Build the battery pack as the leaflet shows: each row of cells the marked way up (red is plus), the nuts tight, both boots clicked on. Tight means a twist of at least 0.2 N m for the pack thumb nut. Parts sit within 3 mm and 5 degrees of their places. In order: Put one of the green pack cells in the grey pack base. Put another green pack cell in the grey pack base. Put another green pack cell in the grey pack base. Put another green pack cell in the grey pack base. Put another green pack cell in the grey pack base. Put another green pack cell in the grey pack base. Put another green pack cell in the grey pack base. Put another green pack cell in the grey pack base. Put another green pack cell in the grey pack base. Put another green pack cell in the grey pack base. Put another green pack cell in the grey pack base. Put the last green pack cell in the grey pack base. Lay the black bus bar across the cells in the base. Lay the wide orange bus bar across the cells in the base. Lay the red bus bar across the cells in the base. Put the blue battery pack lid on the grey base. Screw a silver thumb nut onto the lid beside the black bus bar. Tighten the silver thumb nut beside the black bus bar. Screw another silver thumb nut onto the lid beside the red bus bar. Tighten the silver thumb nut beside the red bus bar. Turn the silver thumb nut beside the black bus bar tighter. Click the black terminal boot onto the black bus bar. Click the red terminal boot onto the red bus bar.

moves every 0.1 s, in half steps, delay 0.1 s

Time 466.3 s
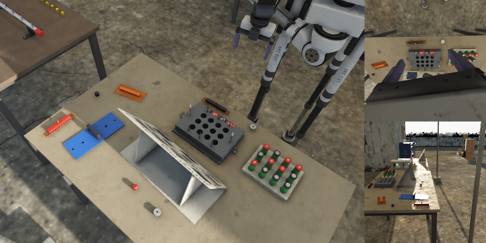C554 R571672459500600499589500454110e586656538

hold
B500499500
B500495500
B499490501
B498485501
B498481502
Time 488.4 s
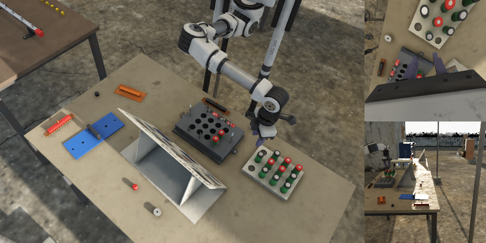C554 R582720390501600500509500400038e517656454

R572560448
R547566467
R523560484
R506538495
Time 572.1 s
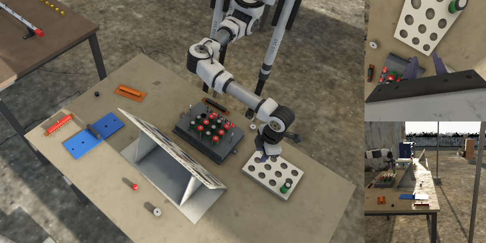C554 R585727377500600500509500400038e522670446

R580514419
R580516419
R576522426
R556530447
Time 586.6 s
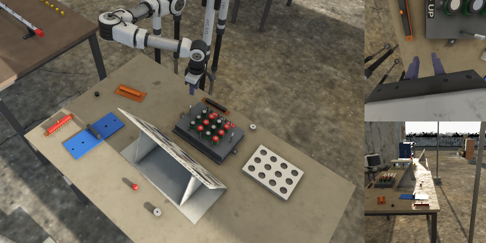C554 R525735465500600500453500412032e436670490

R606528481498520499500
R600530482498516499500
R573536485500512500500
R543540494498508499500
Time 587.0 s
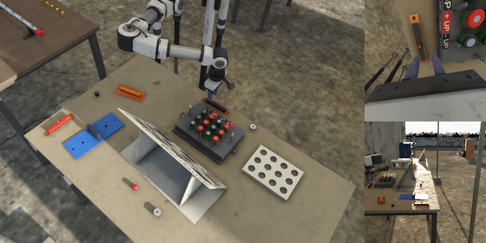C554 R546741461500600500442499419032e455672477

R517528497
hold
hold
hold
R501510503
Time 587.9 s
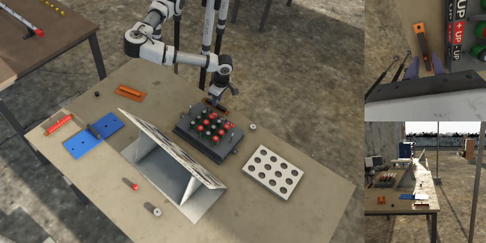C554 R550750461500600499440499420032e461678474

R500522500
R500510500
hold
hold
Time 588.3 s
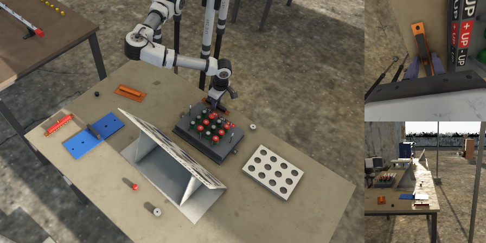C554 R550754461500600499440499420032e461679474

R500500500500500500468
hold
hold
hold
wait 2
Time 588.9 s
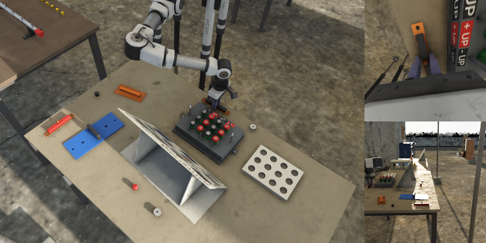C554 R550754461500600499440499420016e461679474

hold
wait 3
R500474500500492500500
R499444497502482501500
R494412491502464501500
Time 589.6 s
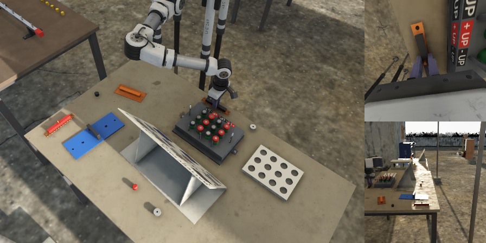C554 R550751461500600499443499418015e461676474

R487400484502450501500e487458508
R481402475500440500500
R474414467500434500500
R470432460500432500500
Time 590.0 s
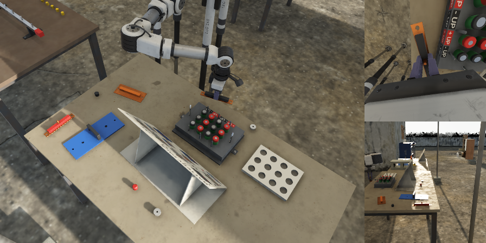C554 R547732457500600499475499403015e458668476

R464444453502432501500
R460458448502432501500
R457466443500430500500
R451478437500430500500
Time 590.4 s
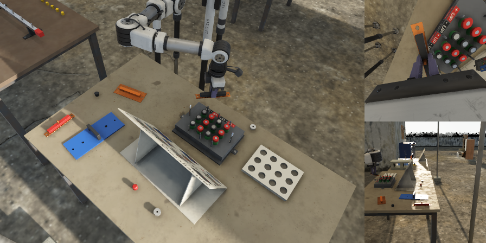C554 R541722449500600500517500401015e455666478

R447492432499432502500
R450522436499436502500
R457552443500442500500
R472566463500456500500
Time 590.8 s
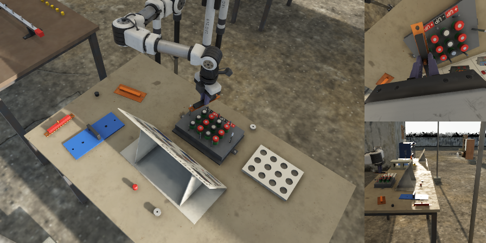C554 R530722435500600500564500423015e451670480

R487562484500470500500
R497538498499484502500
hold
hold
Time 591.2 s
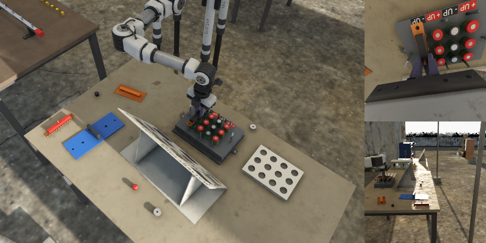C554 R527732431500600500577500436015e450674479

hold
R500502500
R500504500501502498500
R500508500502502497500
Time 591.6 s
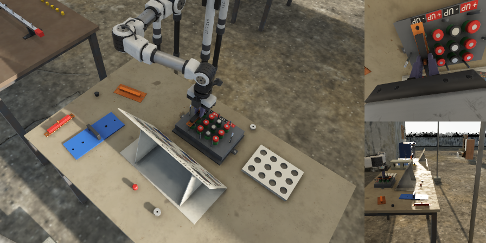C554 R527732431500600500577500436015e450674479

R500508500
R500508500
R500508500
R500510500
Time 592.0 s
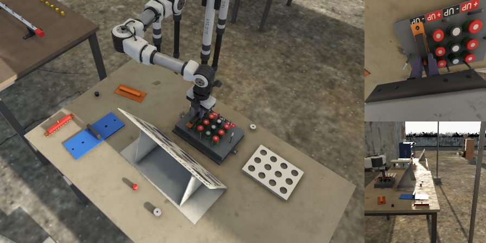C554 R527734431501600500576499435015e450676480

R500510500
R500508500500500500514
R500504500500500500513
hold
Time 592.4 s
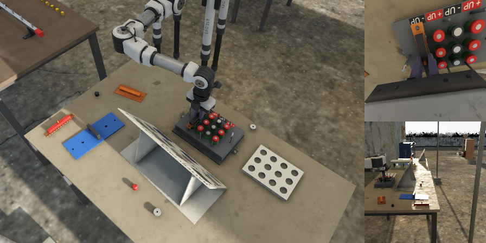C554 R527736431501600500576499435015e450676480

hold
R500500500
hold
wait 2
R500474500
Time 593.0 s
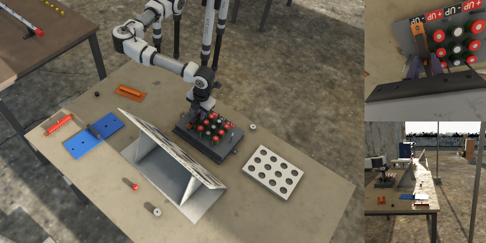C554 R527736431501600500576499435028e450676480

R499448502500500500504e499482502
R484434509500506500500
R466440521500514500500
R438462537500522500500
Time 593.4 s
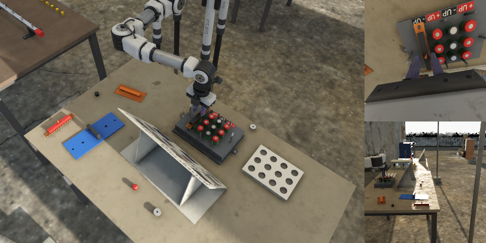C554 R526728432501600500576499435032e449673480

R415488553500528500500
R404506558502534501500
R404512558502538501500
R414514555502540501500
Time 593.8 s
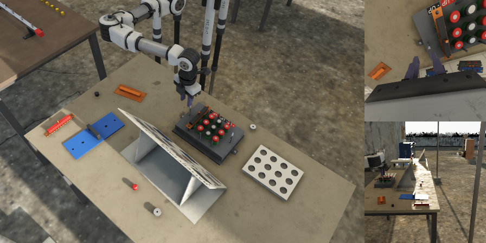C554 R511723441501600500562499422032e435671491

R420514549500540500500
R427514546500540500500
R429512543502540501500
R432510543502540501500e457508570
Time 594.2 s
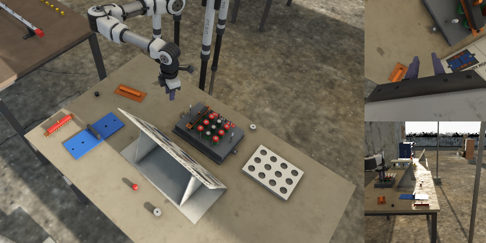C554 R494726451501600499538499407032e421671506

R433510541502540501500
R432512543500538500500
R429512543500538500500
R425512545500540500500
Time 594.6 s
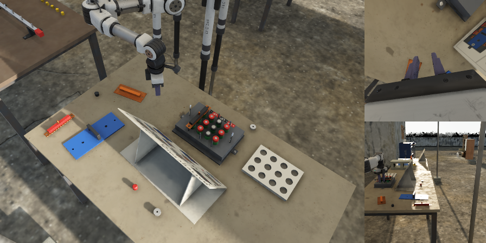C554 R478729460501600499508499400032e411673525

R424512547502540501500
R418518552502538501500
R411524555500538500500
R411538555500536500500e485524609
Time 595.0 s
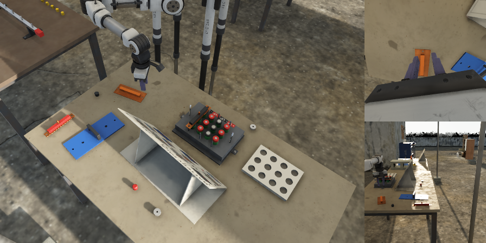C554 R462732470500600500480500402032e406674546

R417550550502532501500e491534594
R443560536502522501500e497532561
R470556518500514500500
R491538506500508500500
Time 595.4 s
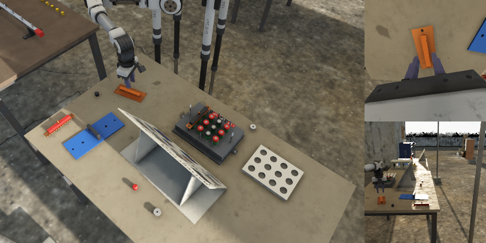C554 R448740478500600500462500408032e405679559

R497512501
hold
hold
R498510496
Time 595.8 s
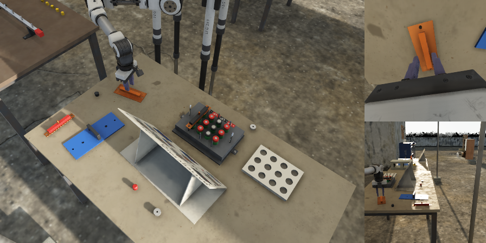C554 R447745479501600500459500409032e405681560

R496522495
R498534496
R498538499
R500532500
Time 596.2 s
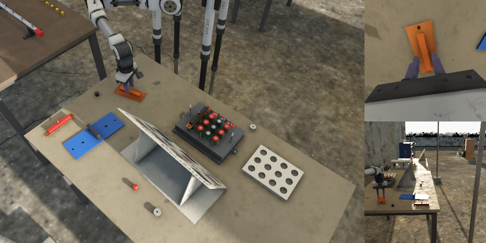C554 R446749479500600500459500409032e405683559

R500524500
hold
R499504502
hold
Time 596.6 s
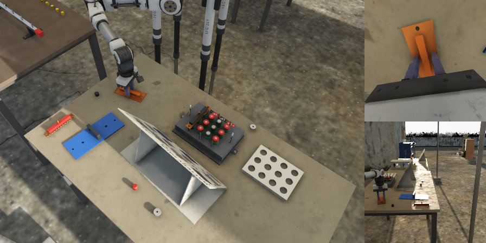C554 R446754479501600500459500409032e405685559

R500500500500500500468
hold
R500500500
hold
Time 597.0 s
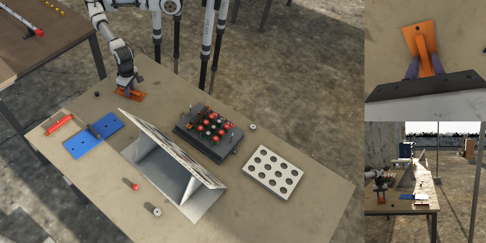C554 R446754479500600500459500409022e405685559

hold
hold
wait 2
R502472497500496500500
R503440492500490500500
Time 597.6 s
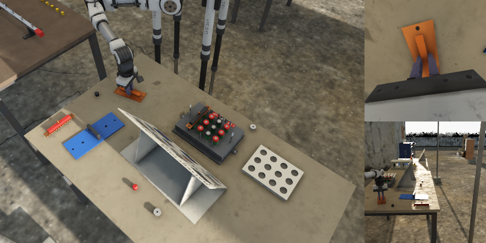C554 R446754479500600500459500409015e405685559

R513410482500484500500e499460477
R526400469500480500500
R549408454500474500500
R570426444500470500500
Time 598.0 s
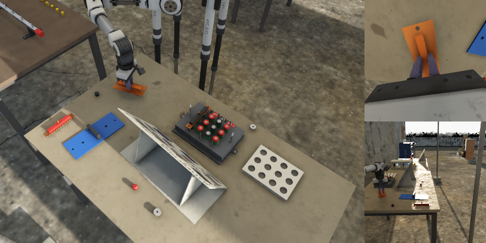C554 R449739475500600500468500405015e405678555

R587446438500466500500
R593458436500464500500
R596470438500462500500
R594476441500460500500
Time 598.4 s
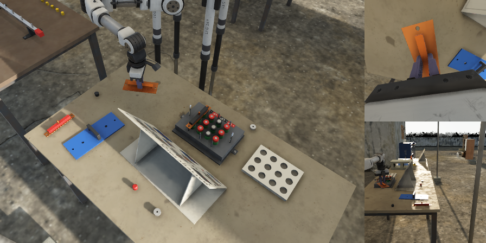C554 R468725462500600500494500400015e410670529

R592482444498460499500
R591486446498460499500
R590490448498460499500
R590490448500458500500
